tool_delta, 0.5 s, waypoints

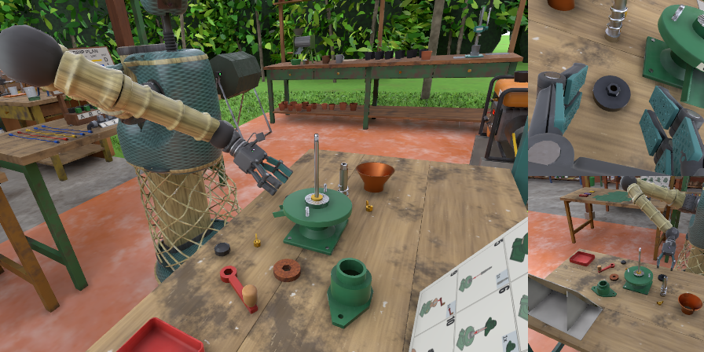R 17 389 812, 73 57 -37, -45 0 -89, 72. Base. Camera 453, -3 41 91, 100 8 0

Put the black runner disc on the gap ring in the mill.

R501498558504500497500 B500500500
